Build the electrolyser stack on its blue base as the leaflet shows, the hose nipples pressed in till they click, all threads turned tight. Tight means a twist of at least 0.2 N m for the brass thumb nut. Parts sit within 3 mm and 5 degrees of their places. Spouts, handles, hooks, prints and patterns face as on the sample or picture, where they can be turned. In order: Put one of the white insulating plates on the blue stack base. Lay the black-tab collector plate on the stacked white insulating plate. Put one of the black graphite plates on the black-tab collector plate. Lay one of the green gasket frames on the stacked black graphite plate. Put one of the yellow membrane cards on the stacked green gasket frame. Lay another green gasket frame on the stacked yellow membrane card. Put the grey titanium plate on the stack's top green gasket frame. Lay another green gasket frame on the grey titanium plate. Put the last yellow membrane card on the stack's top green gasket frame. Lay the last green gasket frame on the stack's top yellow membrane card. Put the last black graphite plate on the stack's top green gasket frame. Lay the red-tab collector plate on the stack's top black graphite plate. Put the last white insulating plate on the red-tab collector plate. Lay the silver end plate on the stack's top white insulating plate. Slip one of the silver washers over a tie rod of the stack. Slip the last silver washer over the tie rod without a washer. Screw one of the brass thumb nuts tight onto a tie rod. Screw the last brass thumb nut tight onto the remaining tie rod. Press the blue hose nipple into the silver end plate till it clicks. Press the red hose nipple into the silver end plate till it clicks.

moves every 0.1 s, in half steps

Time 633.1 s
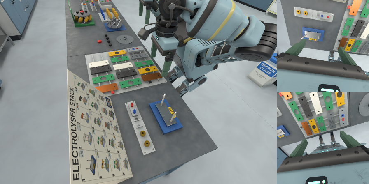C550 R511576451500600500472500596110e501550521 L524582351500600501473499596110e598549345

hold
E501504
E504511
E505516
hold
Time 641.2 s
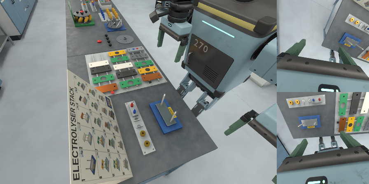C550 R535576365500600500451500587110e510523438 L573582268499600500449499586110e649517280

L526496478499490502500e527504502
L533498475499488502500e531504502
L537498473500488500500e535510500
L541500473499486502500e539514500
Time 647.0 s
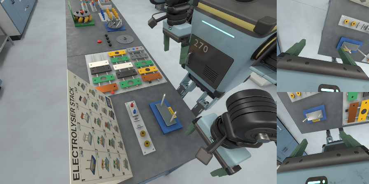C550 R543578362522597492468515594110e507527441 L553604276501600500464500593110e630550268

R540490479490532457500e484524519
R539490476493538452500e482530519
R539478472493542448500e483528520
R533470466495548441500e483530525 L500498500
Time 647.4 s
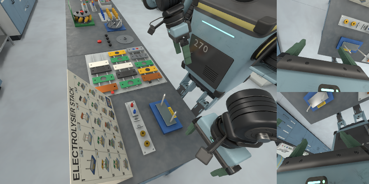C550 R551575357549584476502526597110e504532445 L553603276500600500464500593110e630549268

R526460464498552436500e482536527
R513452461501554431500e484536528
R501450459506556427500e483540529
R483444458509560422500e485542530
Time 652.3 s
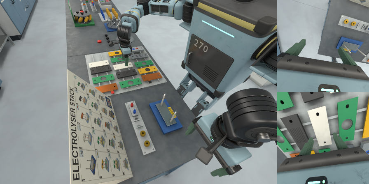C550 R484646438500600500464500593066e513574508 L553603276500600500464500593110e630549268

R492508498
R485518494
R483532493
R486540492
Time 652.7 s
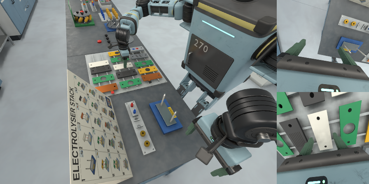C550 R481650437500600500464500593066e512576506 L553603276500600500464500593110e630549268

R493536496
R498522499
R500510500
hold
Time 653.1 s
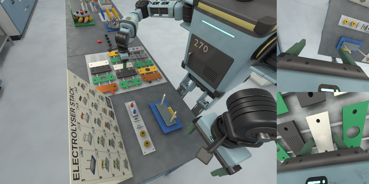C550 R481655437500600500464500593066e512578505 L553603276500600500464500593110e630549268

hold
R500500500500500500487
hold
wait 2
R500498500
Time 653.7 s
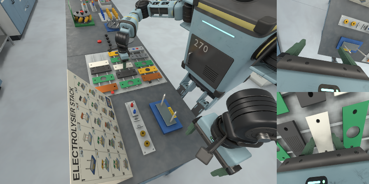C550 R481655437500600500464500593056e512578505 L553603276500600500464500593110e630549268

R500488500
R500472500
R506450494500498500500
R515434483500494500500
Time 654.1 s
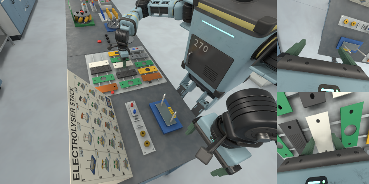C550 R481649437500600500464500593056e512577505 L553603276500600500464500593110e630549268

R531436458500484500500
R548448438500474500500
R556460428500468500500
R555466430500464500500
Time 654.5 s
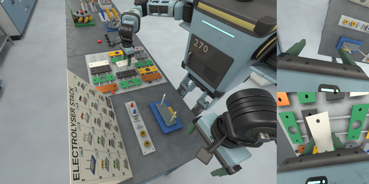C550 R490637425499600500449500586056e508575500 L553603276500600500464500593110e630549268

R554470432501462498500
R554470432501462498500
R555470430500464500500e473494436
R555470430500464500500
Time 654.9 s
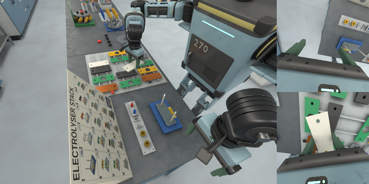C550 R502631411500600500427500568056e503575488 L553603276500600500464500593110e630549268

R556470431500462500500
R555470433500462500500
R554468432500464500500
R554470432500464500500
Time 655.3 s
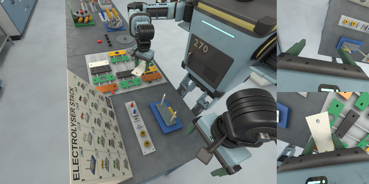C550 R513624396500600500411500545056e498574471 L553603276500600500464500593110e630549268

R555472430498462499500e491486416
R555476430498462499500e496484415
R557480429500464500500
R557482429500464500500
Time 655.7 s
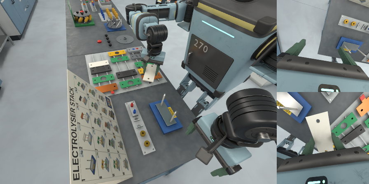C550 R525619381500600500402500519056e497571453 L553603276500600500464500593110e630549268

R557486429500462500500
R556490428500462500500
R556494428500462500500
R558498427498464499500
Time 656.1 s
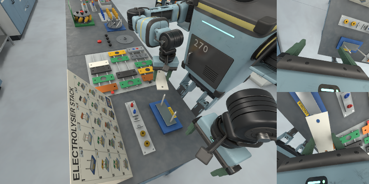C550 R537617366500600500400500491056e501571433 L553603276500600500464500593110e630549268

R559498426498464499500
R559500426500466500500
R555500430499474502500e541488425
R550500439497484501500
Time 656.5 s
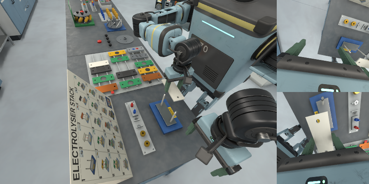C550 R550617350500600500405500468056e510570415 L553603276500600500464500593110e630549268

R537504452498492499500
R526512467
R514516480
R508518491
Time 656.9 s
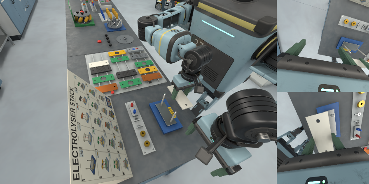C550 R556619342500600500407500464056e515570408 L553603276500600500464500593110e630549268

R505516496
R501512498
R500506500
hold
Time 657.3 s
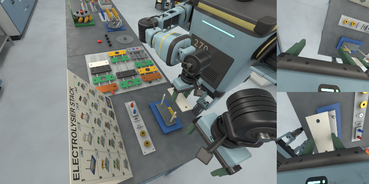C550 R556622342501600500407500464056e516572407 L553603276500600500464500593110e630549268

hold
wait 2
R484498495
R471496490
R463494488
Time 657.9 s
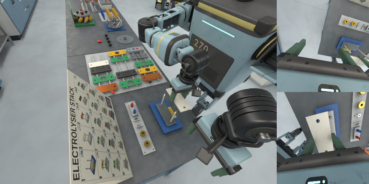C550 R553622341501600500407500464056e515571408 L553603276500600500464500593110e630549268

R463494488
R469498489499498502500
R477502491
R484506495
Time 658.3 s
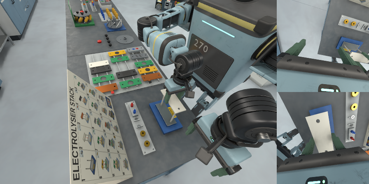C550 R547621338500600499407500463056e515571409 L553603276500600500464500593110e630549268

R492506498
R498506499
R500502500
hold
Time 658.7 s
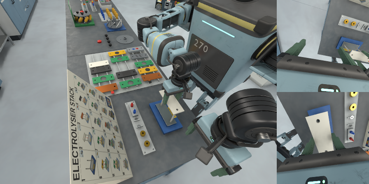C550 R546622338500600499407500463056e514572409 L553603276500600500464500593110e630549268

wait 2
R500502500
R500506500500502500500
R500510500
R500512500
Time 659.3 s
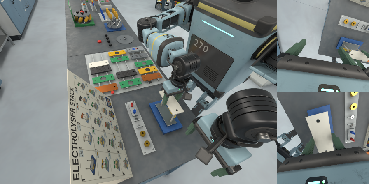C550 R546624338500600499407500464056e515572409 L553603276500600500464500593110e630549268

R499510502
hold
hold
hold
R501518498
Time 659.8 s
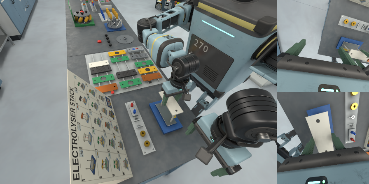C550 R546625338500600499407500464056e514573409 L553603276500600500464500593110e630549268

R501540498
R502556501e503524499
R500562500500500500500e504526500
R500568500e506532501
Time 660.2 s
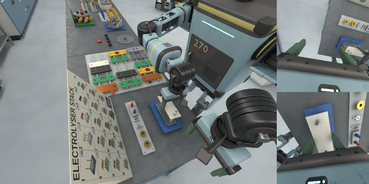C550 R546636338500600500407500464056e515578409 L553603276500600500464500593110e630549268

R500566500
R500556500
R500540500
R500522500
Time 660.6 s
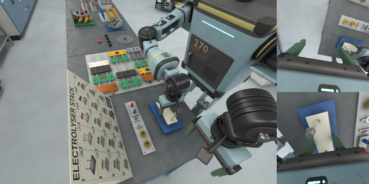C550 R546648338500600500407500464056e517584409 L553603276500600500464500593110e630549268

R500510500500500500510
hold
hold
hold
hold
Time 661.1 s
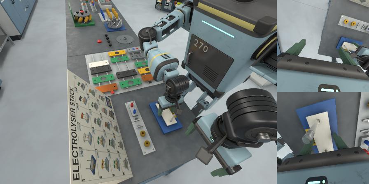C550 R546649338500600500407500464066e517585409 L553603276500600500464500593110e630549268

R500500500
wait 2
R500484500
R500464500
R500438500
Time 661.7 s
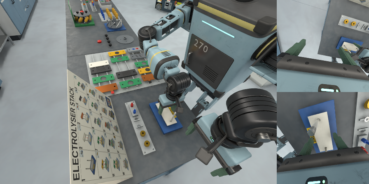C550 R546644338500600500407500464066e517583409 L553603276500600500464500593110e630549268

R501416503
R500400504e487444502
R498402515e484444507
R494426543500508500500e473462531
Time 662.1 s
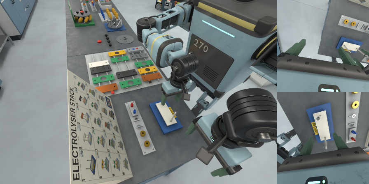C550 R546624341500600499406499465066e514573410 L553603276500600500464500593110e630549268

R489460570501516498500e463484552
R487482574501526498500
R491496564500534500500
R493504556500538500500
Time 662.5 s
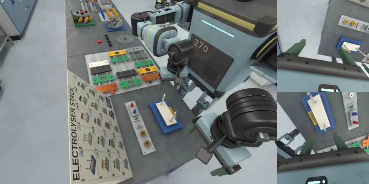C550 R543620355500600499401500485066e506571421 L553603276500600500464500593110e630549268

R494508554503538499500
R492512553503536499500
R492514553501536498500
R492516553500538500500
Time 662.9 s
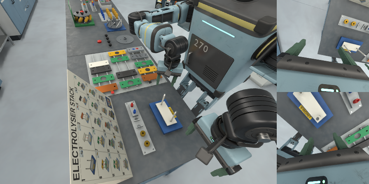C550 R542623367500600500401500513066e502574431 L553603276500600500464500593110e630549268

R493518552500538500500
R493520552500536500500
R491522551501536498500
R492522549501538498500
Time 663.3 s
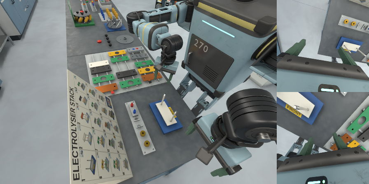C550 R540627378500600500408500540066e500577442 L553603276500600500464500593110e630549268

R492524549500538500500
R492526549502536501500
R492526549500536500500e495510548
R493526547500536500500e498510552
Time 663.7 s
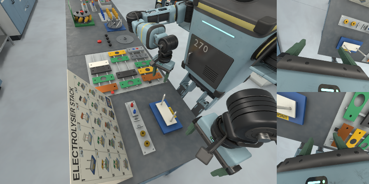C550 R539633388500600499422500563066e499581453 L553603276500600500464500593110e630549268

R492526549500538500500
R492524549500538500500
R494528550501536498500
R493526547501536498500
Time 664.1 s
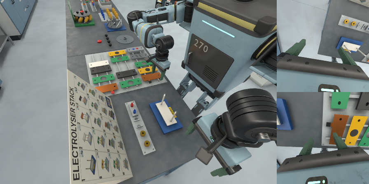C550 R537638399500600500443500582066e500584465 L553603276500600500464500593110e630549268

R492526549500536500500
R492528553500534500500 L500500500
R491530555500532500500
R492526549500520500500
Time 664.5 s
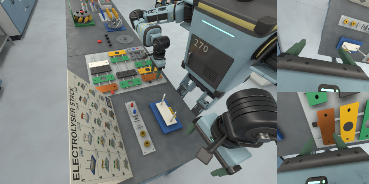C550 R536644410500600500465500594066e503587478 L553603276500600500464500593110e630549268

R495520536500508500500
R496510519
R499504506
hold
hold
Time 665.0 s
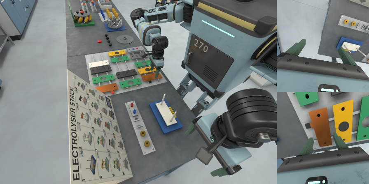C550 R535646413500600500466501594066e504587485 L553603276500600500464500593110e630549268

hold
R494510499502502501500
R488520497
R488532497500502500500
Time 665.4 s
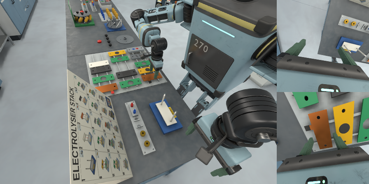C550 R533649413500600500467500594066e505588484 L553603276500600500464500593110e630549268

R489536498e502508501
R494532499
R498520499
hold
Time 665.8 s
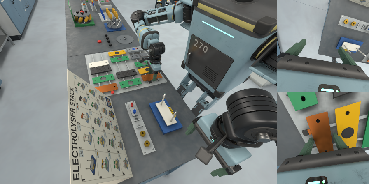C550 R533655413500600500467500594066e505590484 L553603276500600500464500593110e630550268

R500502500
hold
R500500500500500500486
hold
hold
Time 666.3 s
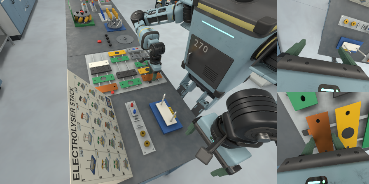C550 R532655413500600500467500594056e505590484 L553603276500600500464500593110e630550268

R500500500
R500494500
R500480500
R500458496500498500500
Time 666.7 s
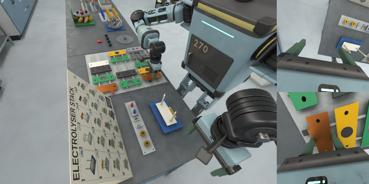C550 R532652413500600500467500594056e505590484 L553603276500600500464500593110e630550268

R502436489500494500500
R505426480500484500500
R507432467500472500500
R509444457500464500500
